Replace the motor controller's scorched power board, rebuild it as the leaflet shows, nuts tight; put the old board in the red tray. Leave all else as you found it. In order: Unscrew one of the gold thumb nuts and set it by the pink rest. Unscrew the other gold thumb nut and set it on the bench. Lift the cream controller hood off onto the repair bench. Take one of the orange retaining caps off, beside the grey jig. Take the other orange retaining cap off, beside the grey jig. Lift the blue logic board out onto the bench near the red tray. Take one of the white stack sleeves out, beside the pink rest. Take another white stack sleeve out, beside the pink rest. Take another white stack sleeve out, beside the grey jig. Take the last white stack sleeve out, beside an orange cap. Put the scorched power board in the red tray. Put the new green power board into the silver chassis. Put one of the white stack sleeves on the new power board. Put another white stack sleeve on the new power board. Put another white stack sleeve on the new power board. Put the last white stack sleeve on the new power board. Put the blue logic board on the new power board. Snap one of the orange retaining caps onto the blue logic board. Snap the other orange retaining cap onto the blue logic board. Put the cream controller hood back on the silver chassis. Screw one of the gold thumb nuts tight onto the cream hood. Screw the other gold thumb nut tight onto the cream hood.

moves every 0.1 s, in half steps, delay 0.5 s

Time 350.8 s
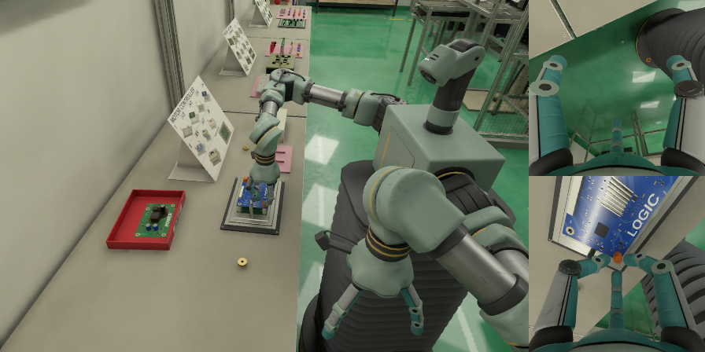C538 R504684457500600500599500488022t500481647i517510646m483509647e520615525 L546630329500600500495500600142t500582647i571459647m429459647e596601290

Rt500505500i496497500m505497500
Rt500505500i496497500
Ri495497500m504498500
Rt500504498i497498498m504497497
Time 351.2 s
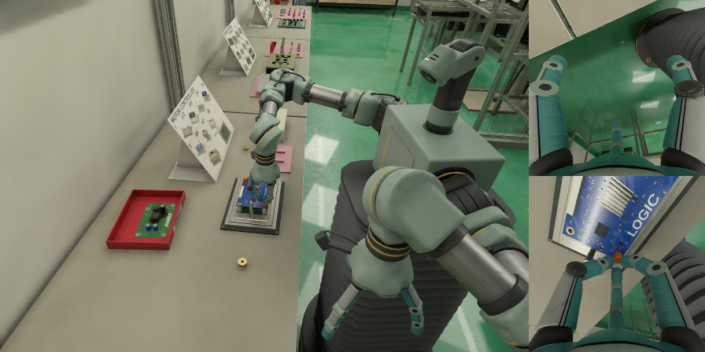C538 R504684457500600500599500488009t500488647i512507647m490506647e520615525 L546630329500600500495500600142t500582647i571459647m429459647e596601290

R503502504t500506497i494497497m507495496
R503504504
R503508504t500506497i494497497m507495496
R502508502
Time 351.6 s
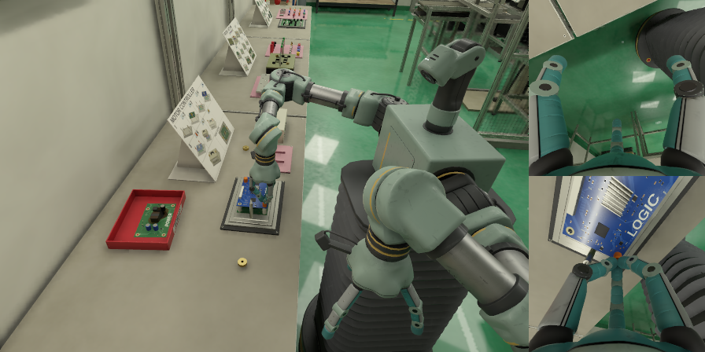C538 R504684457500600500599500488000t500493648i508505647m493504648e520615525 L546630329500600500495500600142t500582647i571459647m429459647e596601290

R502510502
R502510502
R500514502m507496496
R500516502t500508496i491495495m510494494
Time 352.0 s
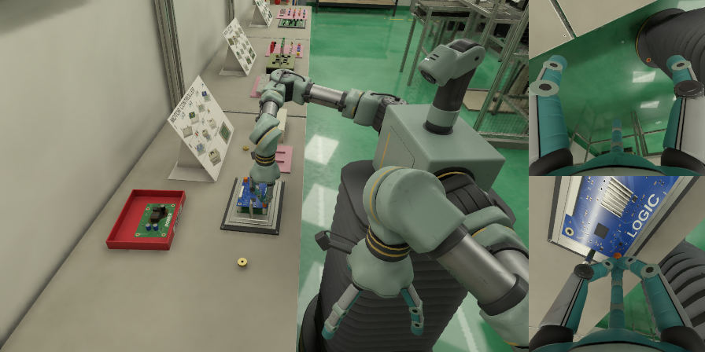C538 R504685458500600500599500488000t500493647i507504647m494504648e520615526 L546630329500600500495500600142t500582647i571459647m429459647e596601290

R500498502
hold
hold
hold
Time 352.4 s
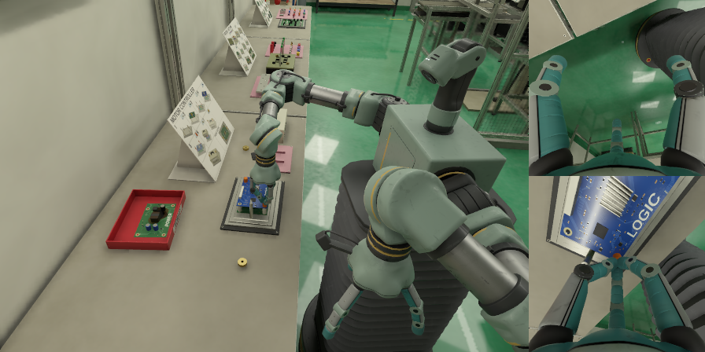C538 R504685457500600500599500488000t500494647i507504647m494504648e520616525 L546630329500600500495500600142t500582647i571459647m429459647e596601290

hold
hold
hold
R501500504t500503498i495497497m506496496
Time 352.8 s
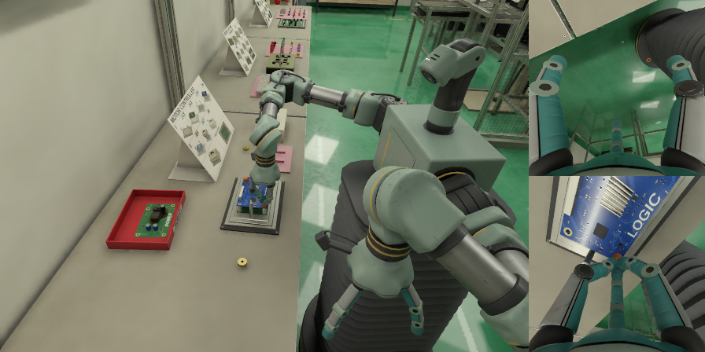C538 R504685457500600500599500488000t500494647i507504647m494504648e520616525 L546630329500600500495500600142t500582647i571459647m429459647e596601290

Rt500491500i505503499m495502499
Rt500480499i515508499m484509499
R502498502t500480500i517509500m482509500
hold
Rm493504500
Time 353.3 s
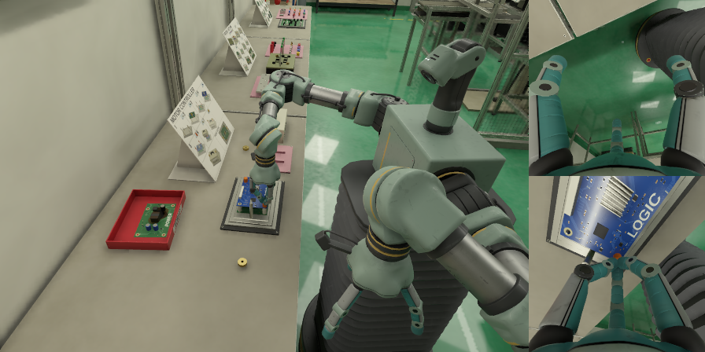C538 R504685457500600500599500488000t500494647i507505647m494504648e520616525 L546630329500600500495500600142t500582647i571459647m429459647e596601290

hold
hold
hold
hold
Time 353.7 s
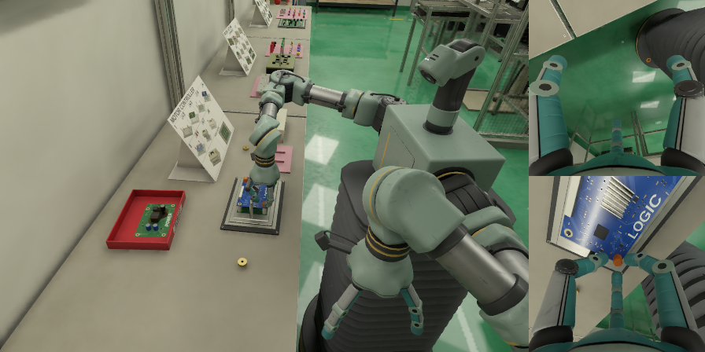C538 R504686458500600500599500488032t500475647i520512646m480512647e520616525 L546630329500600500495500600142t500582647i571459647m429459647e596601290

R503490504
R503478504
R503454506
R501432508
R504426536
R508436572
R510460606
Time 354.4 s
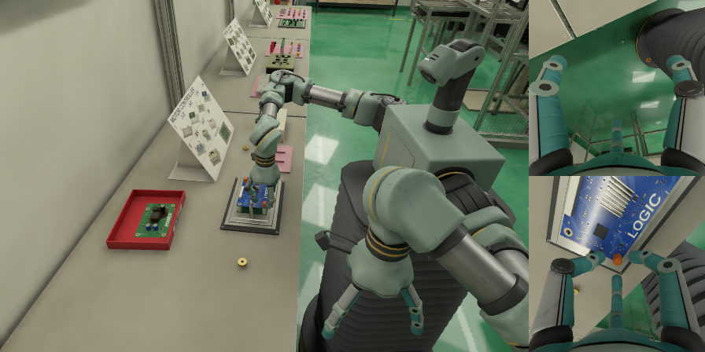C538 R504685458500600500599500488040t500472647i524514647m476514647e520616525 L546630329500600500495500600142t500582647i571459647m429459647e596601290

R511480626
R512494634
R513500636500500500500
R510500634
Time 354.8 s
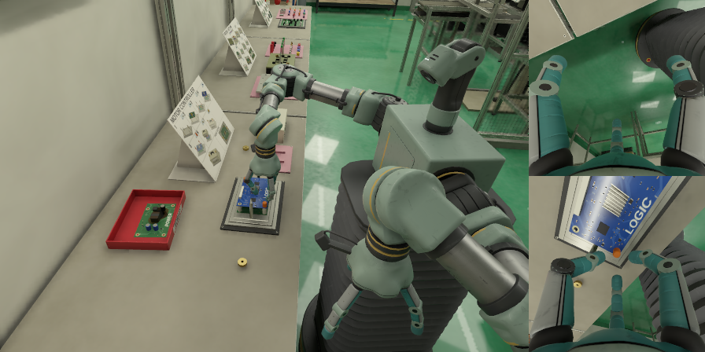C538 R504676459500600500599500488040t500472647i524514647m476514647e521610527 L546630329500600500495500600142t500582647i571459647m429459647e596601290

R510500634
R510500634
R512500634
R512502634
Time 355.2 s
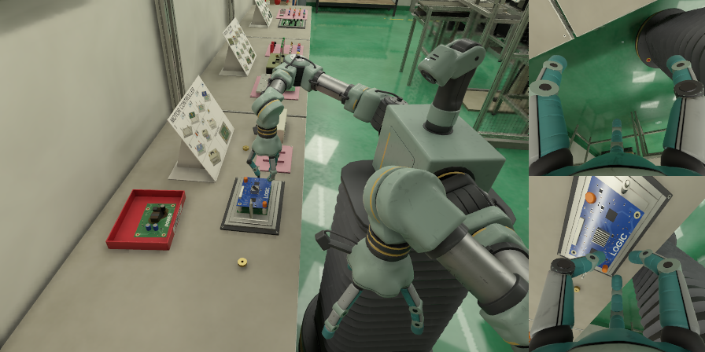C538 R505671478500600500599500488040t500472647i524514647m476514647e532608543 L546630329500600500495500600142t500582647i571459647m429459647e596601290

R510500634
R510500634
R510500634
R512500634
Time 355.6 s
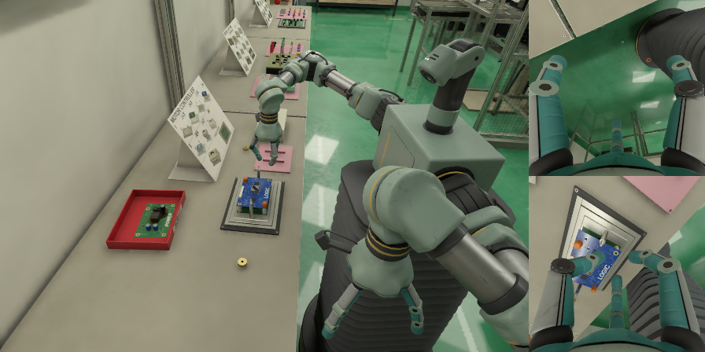C538 R507672501500600499599500488040t500472647i524514647m476514647e548609558 L546630329500600500495500600142t500582647i571459647m429459647e596601290

R512500634
R512500632
R512502632
R510500632
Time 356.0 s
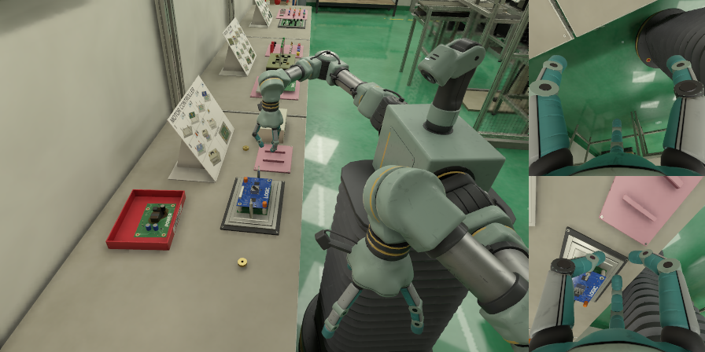C538 R508672523500600499599500488040t500472647i525514647m476514647e563613568 L546630329500600500495500600142t500582647i571459647m429459647e596601290

R512500634
R510500634
R512500632
R512500632
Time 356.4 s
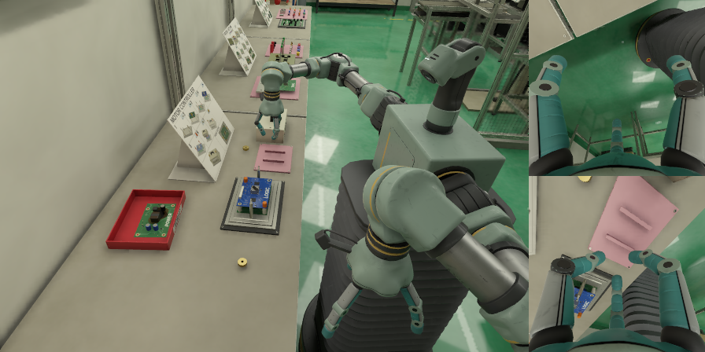C538 R510673546500600499599500488040t500472647i525514647m476514647e575616573 L546630329500600500495500600142t500582647i571459647m429459647e596601290

R512500632
R512498630e481488495
R511498626e468484491
R510498608e464482490
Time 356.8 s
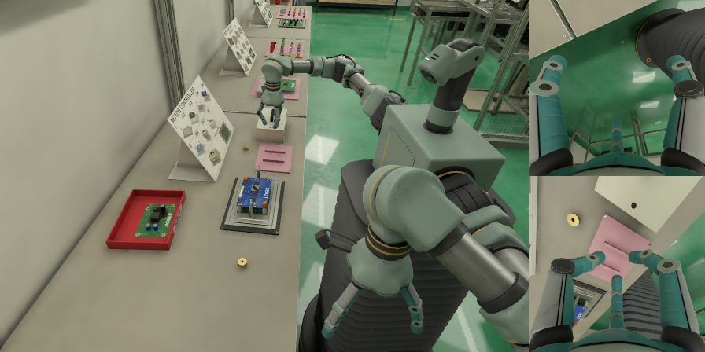C538 R512673569500600499599500488040t500472647i525514647m476514647e582619575 L546630329500600500495500600142t500582647i571459647m429459647e596601290

R508498584
R504496550
R502496524
hold
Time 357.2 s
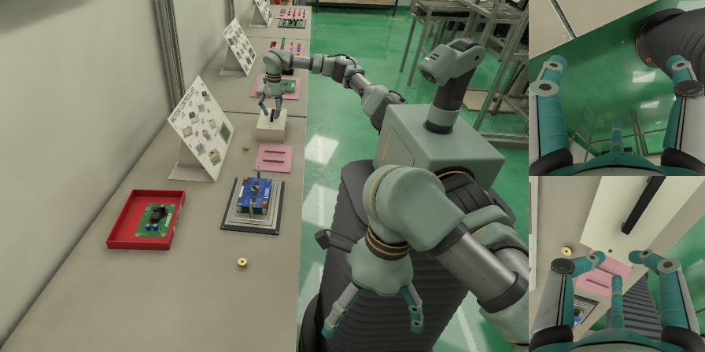C538 R513674591500600499599500488040t500472647i525514647m476514647e582619575 L546630329500600500495500600142t500582647i571459647m429459647e596601290

hold
hold
hold
hold
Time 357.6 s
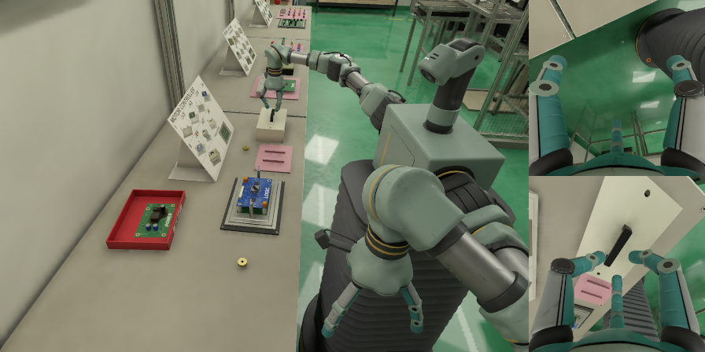C538 R514674607500600499599500488040t500472647i525514647m476514647e576617574 L546630330500600500495500600142t500582647i571459647m429459647e596601290

hold
hold
R503496495
hold
R503496495
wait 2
R504508499
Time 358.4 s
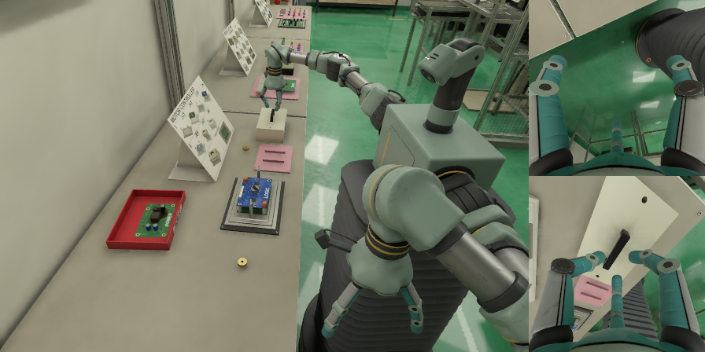C538 R514674608500600500599500488040t500472647i525514647m476514647e576616573 L546630330500600500495500600142t500582647i571459647m429459647e596601290

R504520499
R504534499
R504538499
R502536498
R502528498
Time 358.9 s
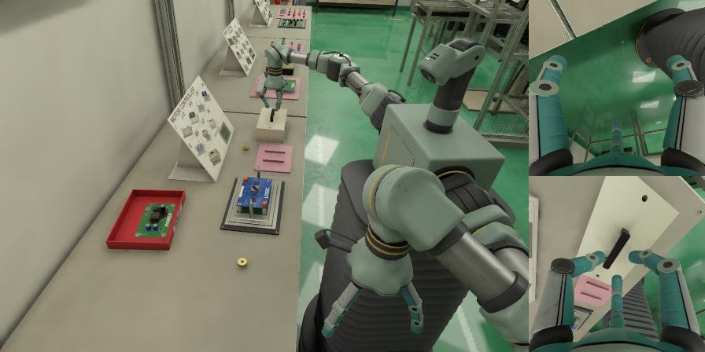C538 R514674608500600500599500488040t500472647i525514647m476514647e576617573 L546630330500600500495500600142t500582647i571459647m429459647e596601290

R502516498
hold
hold
hold
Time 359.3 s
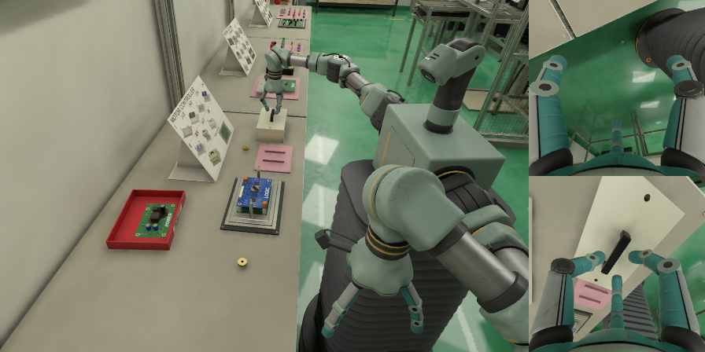C538 R515679608500600500599500488040t500472647i525514647m476514647e576618574 L546630330500600500495500600142t500582647i571459647m429459647e596601290

Rt500505500i496498500m504498500
Rt500513500i489494500m510494500
Rm510494500
Rt500506500i495497500m505497500
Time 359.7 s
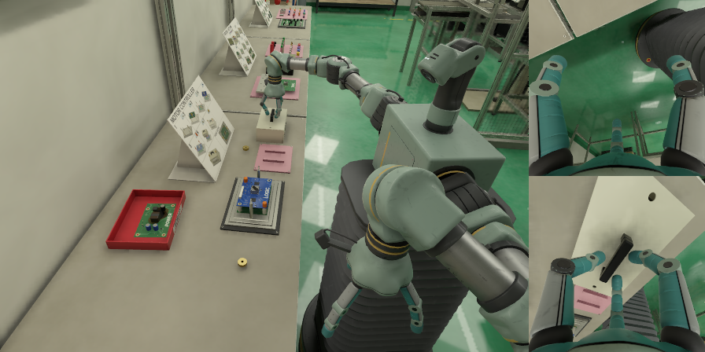C538 R515683608500600500599500488040t500472647i525514647m476514647e576619574 L546630330500600500495500600142t500582647i571459647m429459647e596601290

Rt500500499i496498500m505497500
Rt500509495i491495495m508495495
Rt500517491i482490489m517490489
Rt500523488i479487485m521487485
R502494498i485487488m516487488
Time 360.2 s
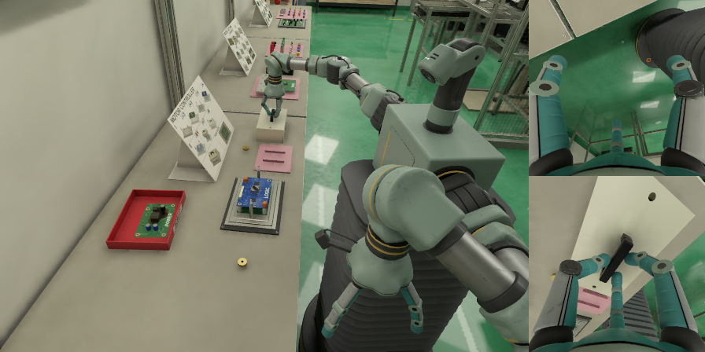C538 R514683608500600500599500488023t500481648i517510647m483510647e576619574 L546630330500600500495500600142t500582647i571459647m429459647e596601290

R502482498i489486491m511487491
R504466497t500520490i490486491m510486492
R503436491i490485491m509486492
R501414480
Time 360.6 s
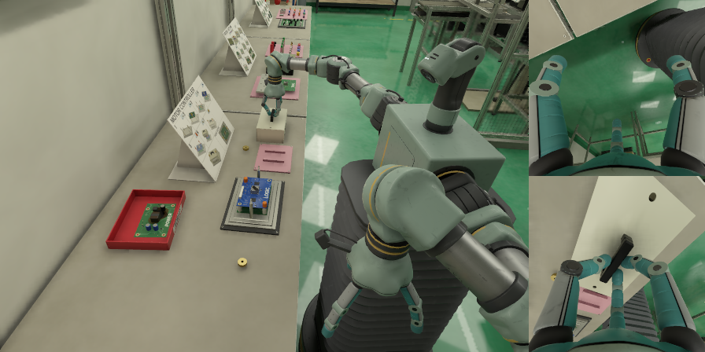C538 R515683608500600500599500488013t500483646i510508645m490508644e576619574 L546630330500600500495500600142t500582647i571459647m429459647e596601290

R495412448t500521489i491486492m508486492
R492426414
R489446384i486489489m514490489
R486458370
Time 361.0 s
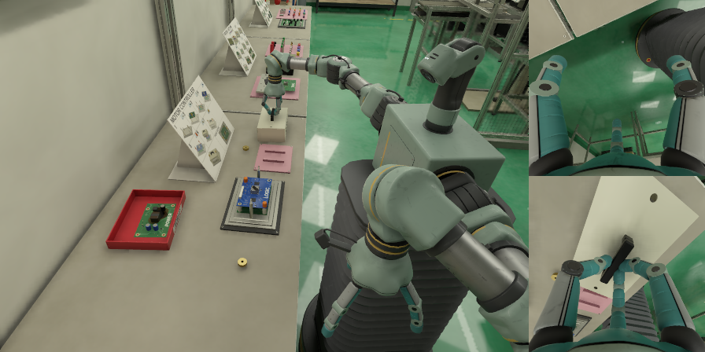C538 R515682608500600500599500488008t500484646i506507643m493508643e577619574 L546630330500600500495500600142t500582647i571459647m429459647e596601290

R486466367
R486470367
R483470365
R485470365e474476490
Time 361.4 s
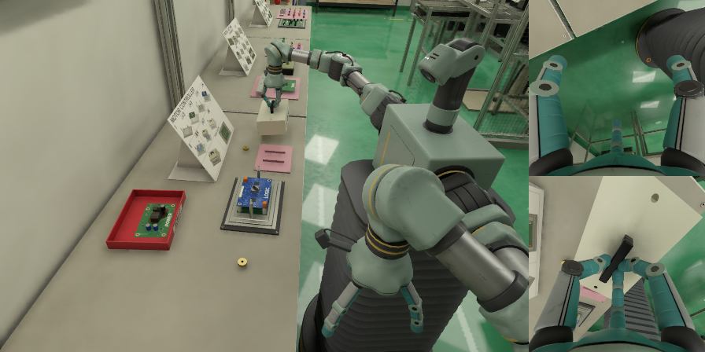C538 R514669601500600500599500488008t500483647i506506643m493506643e579616574 L546630330500600500495500600142t500582647i571459647m429459647e596601290

R485470365
R486470367
R486470367
R486470367
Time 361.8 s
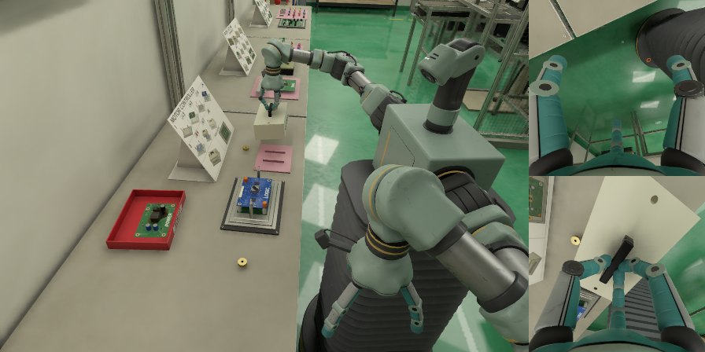C538 R511663580500600501599500488008t500483647i506507643m494507642e581616575 L546630330500600500495500600142t500582647i571459647m429459647e596601290

R486470367
R486470367
R486470368
R486470368
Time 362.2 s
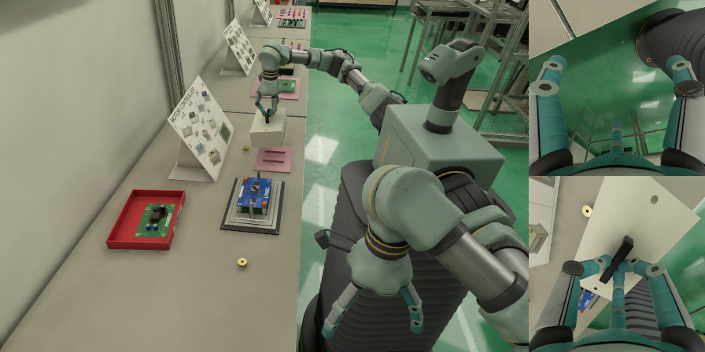C538 R508659557500600501599500488008t500483647i506507643m494507642e576612573 L546630330500600500495500600142t500582647i571459647m429459647e596601290

R486470368e422466448
R486470367e419464439
R484470369
R484470369
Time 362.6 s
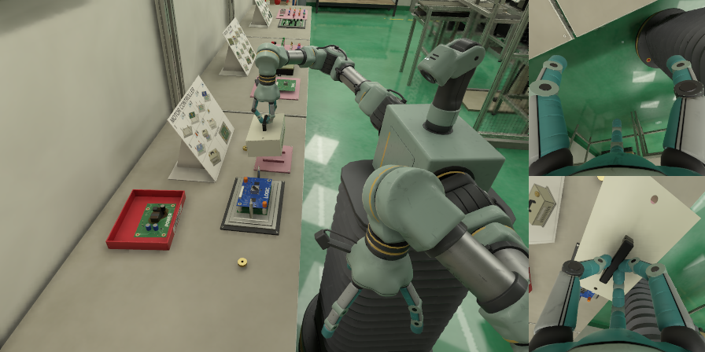C538 R505655535500600500599500488008t500483647i506507643m494507642e566607568 L546630329500600500495500600142t500582647i571459647m429459647e596601290

R484470369
R486474370
R488496380
R491520396
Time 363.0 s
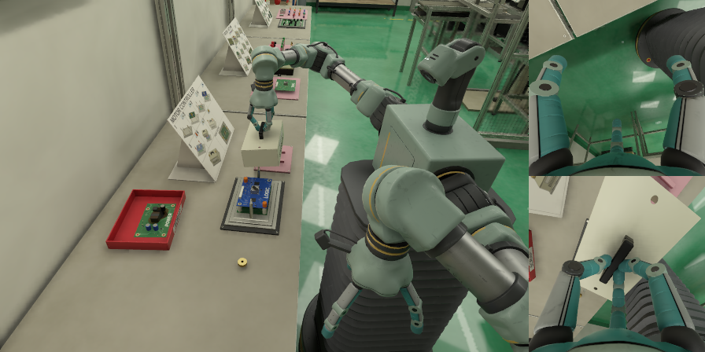C538 R502650512500600500599500488008t500483647i506507643m494507642e553602560 L546630329500600500495500600142t500582647i571459647m429459647e596601290

R495540432
R499544468
R501532494
R503516504
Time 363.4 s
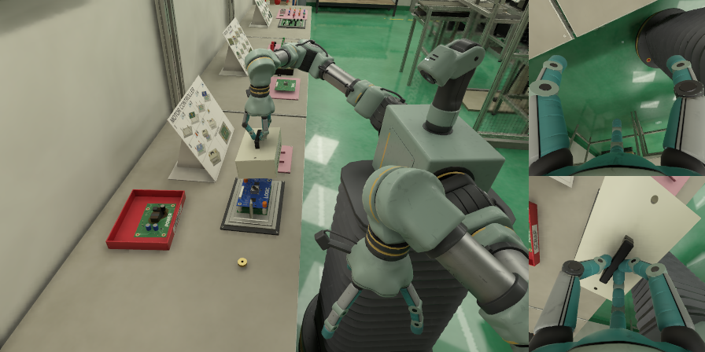C538 R499646490500600500599500488008t500483647i506507643m494507642e539597547 L545630329500600500495500600142t500582647i571459647m429459647e596601290

hold
hold
hold
hold
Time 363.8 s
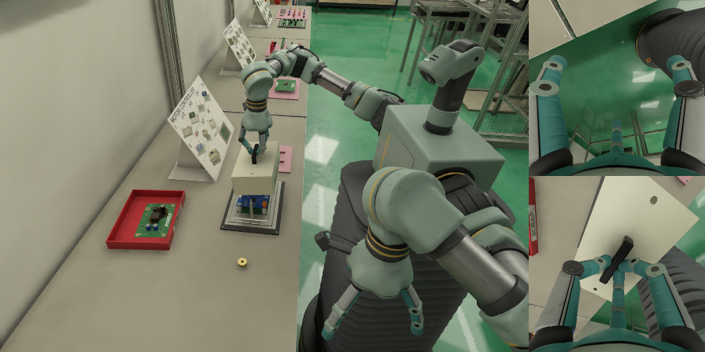C538 R497651476500600500599500488008t500483647i506507643m494507642e530599538 L545631329500600500495500600142t500582647i571459647m429459647e596601290

hold
R503498504
R503498506
hold
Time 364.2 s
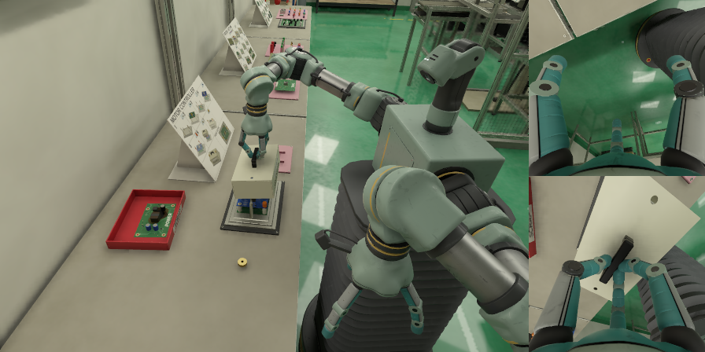C538 R497654476500600500599500488008t500483647i506507643m494507642e530601538 L546630329500600500495500600142t500582647i571459647m429459647e596601290

hold
hold
R502506500503500516500
R504516497505500528500
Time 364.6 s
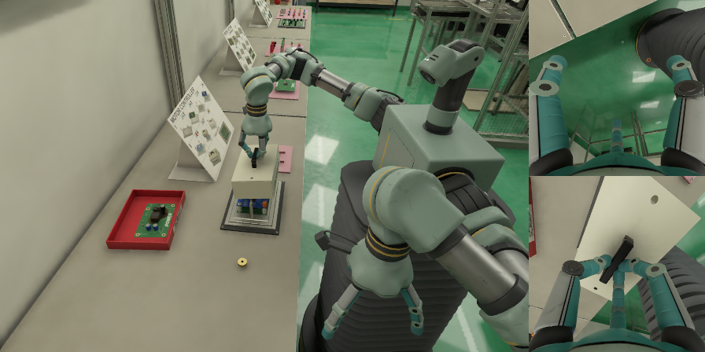C538 R497654476500600500599500488008t500483647i506507643m494507642e530601538 L546630329500600500495500600142t500582647i571459647m429459647e596601290

R506534497505500528500
R506548499
R502564502
R500574502500500502500
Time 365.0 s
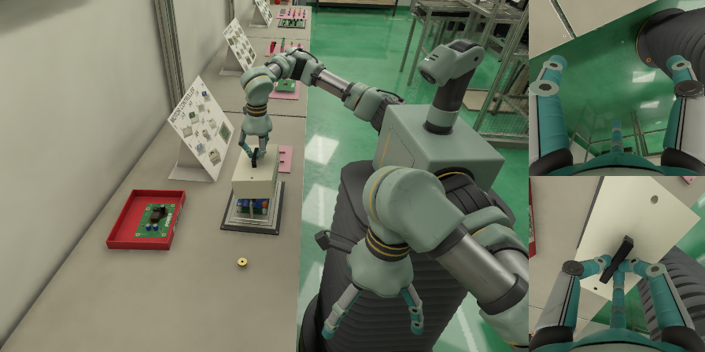C538 R497654476500600500599500488008t500483647i506507643m494507642e530601538 L546630329500600500495500600142t500582647i571459647m429459647e596601290

R500572502
R502560502
R504536501
hold
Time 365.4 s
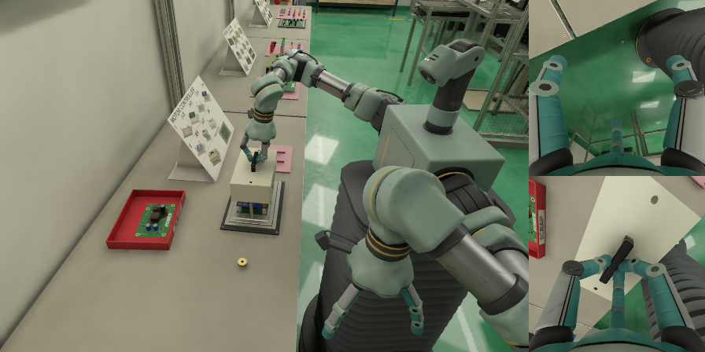C538 R497659476487599502598513488007t500483647i506507643m494507642e530604540 L546630329500600500495500600142t500582647i571459647m429459647e596601290

hold
hold
hold
R502498502
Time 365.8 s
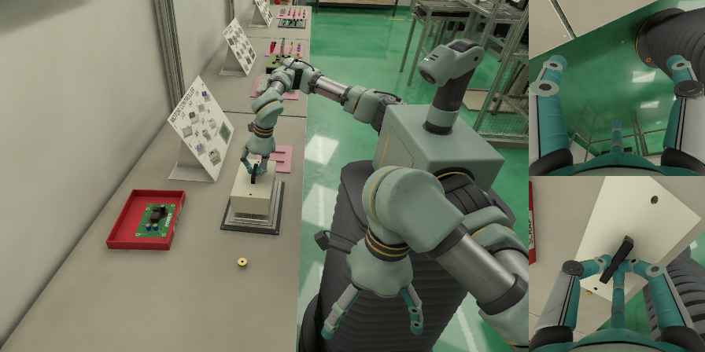C538 R497671476486599503598514488007t500483647i506507643m494507642e529611540 L545630329500600500495500600142t500582647i571459647m429459647e596601290

R502502502
R502506502
R502508502
R502508502
R502508502
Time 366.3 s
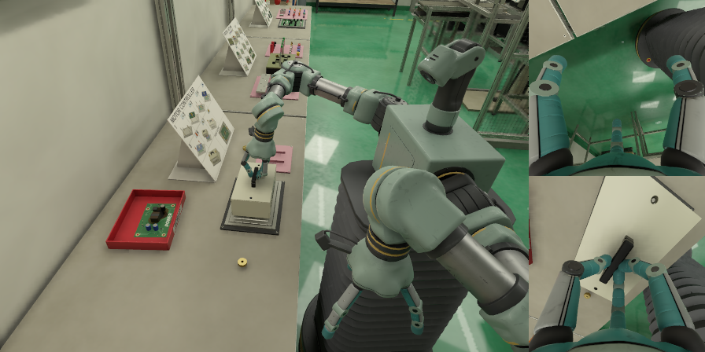C538 R497674476486599503598514488007t500483647i506507643m494507642e529613540 L546630329500600500495500600142t500582647i571459647m429459647e596601290

R502508502
R502508502
R502508502
R502508502
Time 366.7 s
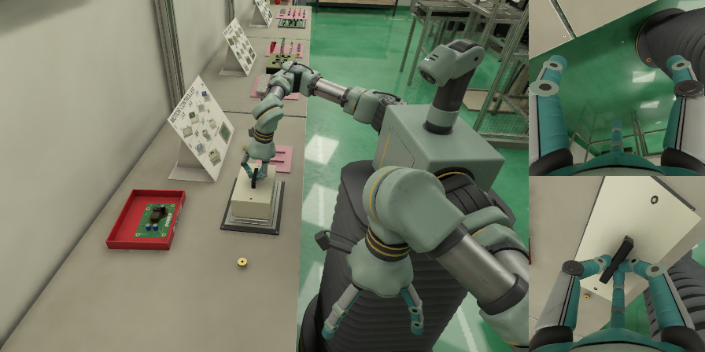C538 R497675476486599503598514488007t500483647i506507643m494507642e529613540 L546630329500600500495500600142t500582647i571459647m429459647e596601290

R502506502
hold
hold
Rt500520489i487489490m512489491
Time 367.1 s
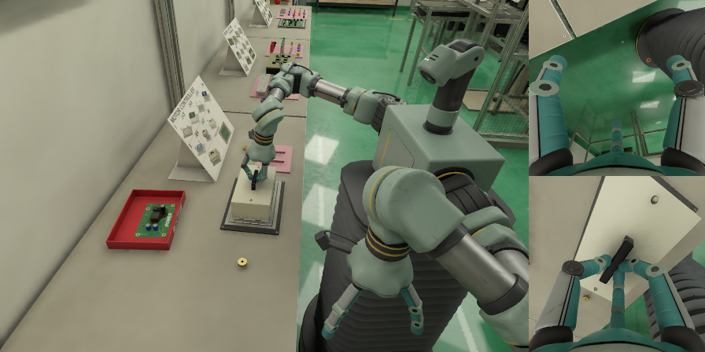C538 R497677476486599503598514488007t500483647i506507643m494507642e529615540 L546630329500600500495500600142t500582647i571459647m429459647e596601290

Rt500513492i494493494m506493495
Rt500500497i507501501m493501501
Rt500490500i517506504m483506504
Rt500489501i519507505m481507505
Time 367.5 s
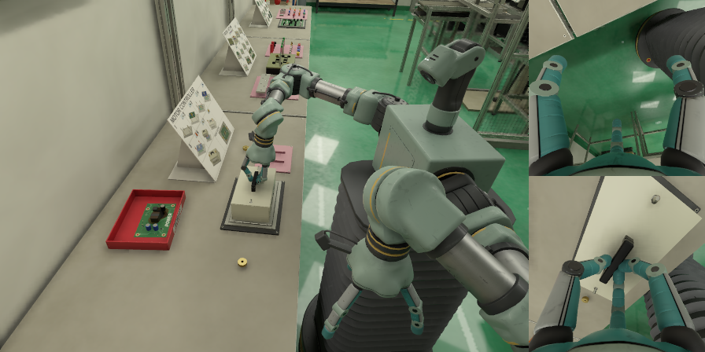C538 R497679476486599503598514488008t500483647i506507643m494507642e529616541 L546630329500600500495500600142t500582647i571459647m429459647e596601290

Rt500490501i518507504m483507504
Rt500496500i507503501m494503501
Ri501500500
Rt500501500m502499500
Ri498499500
R502496502
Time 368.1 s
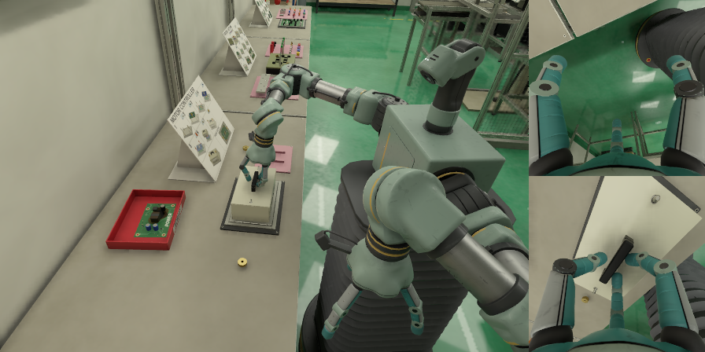C538 R497679476486599503598514488035t500473647i522513646m478513646e529616540 L546630329500600500495500600142t500582647i571459647m429459647e596601290

R502486502
R502472502
R502444498500492500500
R500428488500482498500
R495438456501468496500
R491468424503460495500
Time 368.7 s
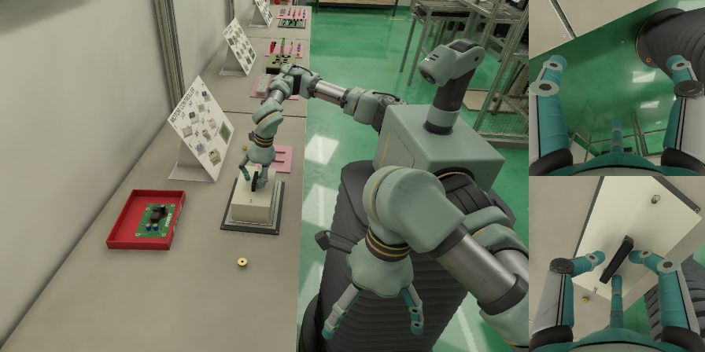C538 R497679476486599503598514488040t500472647i525514647m476514647e529616540 L546630329500600500495500600142t500582647i571459647m429459647e596601290

R487500399503454493500
R485520389503452493500
R485530387501452494500
R487534387501452496500
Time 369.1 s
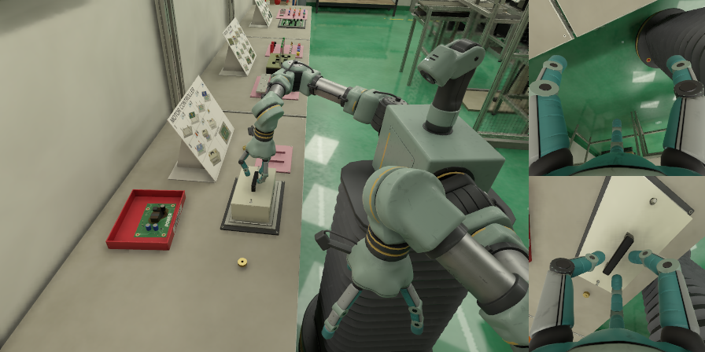C538 R497672475486599502599514492040t500472647i524514647m476514647e529611540 L546630329500600500495500600142t500582647i571459647m429459647e596601290

R487534389501452496500
R485532389501452496500
R485532389501452496500
R485532387501452496500
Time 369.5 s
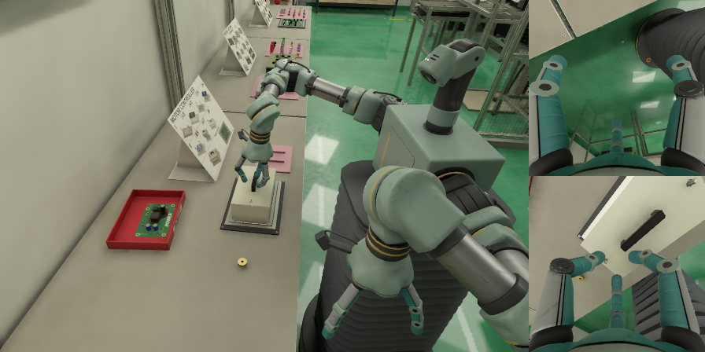C538 R495669460489599501598510517040t500472647i524514647m476514647e522608527 L546630329500600500495500600142t500582647i571459647m429459647e596601290

R485532387501452496500
R486534391501454496500
R487546399501454496500
R489556413499454496500
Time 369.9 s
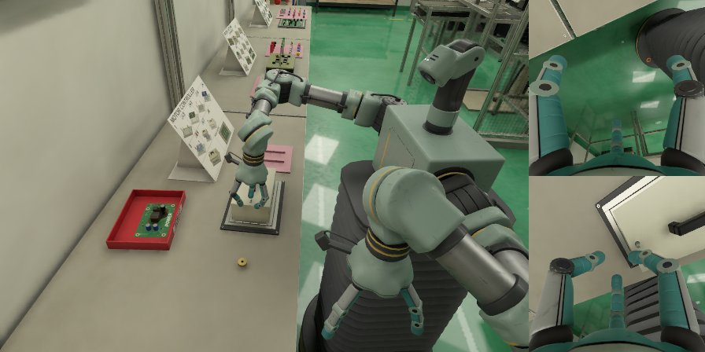C538 R492675441493600500590506544040t500472647i524514647m476514647e514611509 L546630329500600500495500600142t500582647i571459647m429459647e596601290

R494562442499460496500
R497558470499470496500
R501538492500482498500
hold
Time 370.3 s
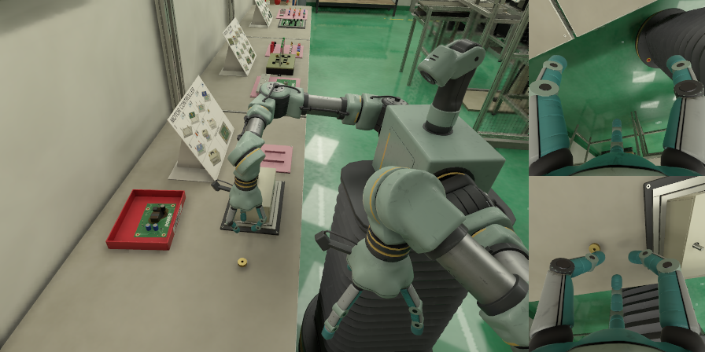C538 R489681422497600500574503567040t500472647i524514647m476514647e511614489 L546630329500600500495500600142t500582647i571459647m429459647e596601290

hold
hold
hold
hold
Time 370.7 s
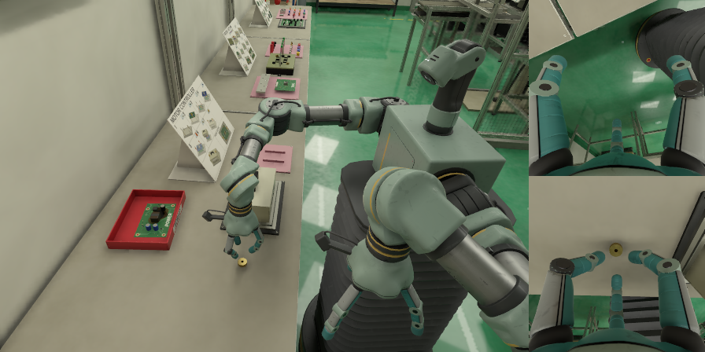C538 R488691409500600500556500583040t500472647i524514647m476514647e511620476 L546630329500600500495500600142t500582647i571459647m429459647e596601290

hold
R503510504
R503524504
R503540504
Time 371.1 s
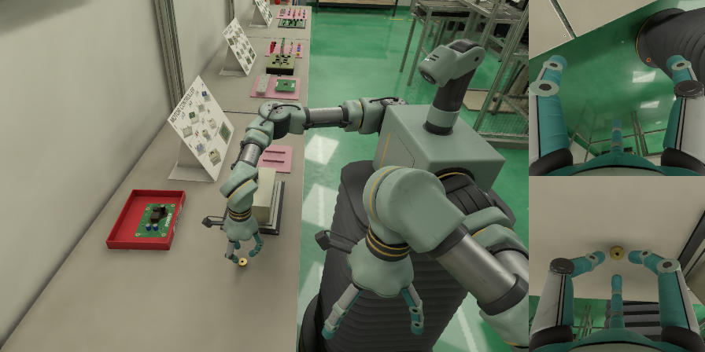C538 R488694409500600500553500585040t500472647i524514647m476514647e511621475 L546630329500600500495500600142t500582647i571459647m429459647e596601290

R502544502
R502540502
R502532502
R502518502
hold
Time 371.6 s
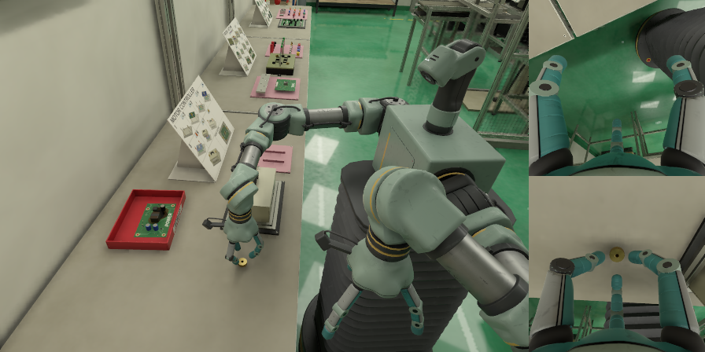C538 R488696409500600500553500585040t500472647i524514647m476514647e511623475 L546630329500600500495500600142t500582647i571459647m429459647e596601290

hold
R502498502
hold
hold
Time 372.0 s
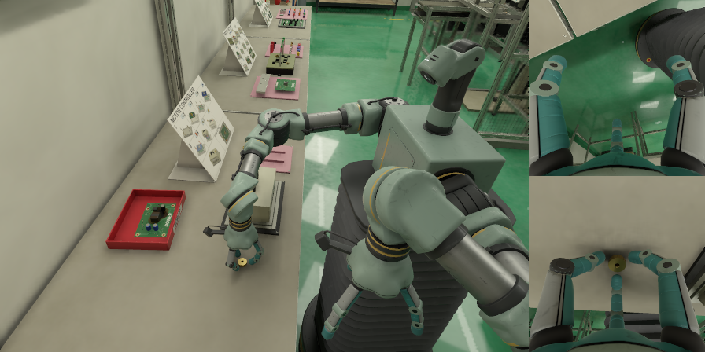C538 R488703409500600500553500585040t500472647i524514647m476514647e511627474 L546630329500600500495500600142t500582647i571459647m429459647e596601290

Rt500509500i495497500m505497500
Rt500511500
Rt500505500i495497500m505497500
Rt500504500i494497500m505497500
Rt500502499i498499499m502499499
Rt500509496i490495495m509495495
Rt500516492i480489488m519489488
